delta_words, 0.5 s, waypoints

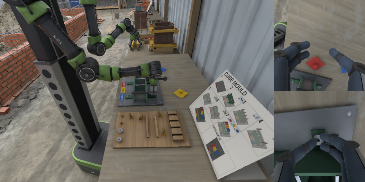R 77 599 771, 0 100 5, -2 5 -100, 6, tips 0 -14 144, 12 9 145, -12 8 145. L -40 488 1288, 0 100 0, 97 0 25, 39, tips 0 29 145, 12 -27 147, -12 -28 147. Base. Camera 1500, -3 60 80, 100 6 0

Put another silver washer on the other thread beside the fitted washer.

R down 16 close 6t500505498i500497499m500497499 L right 0t500501500i500500500m500500500 B500500500
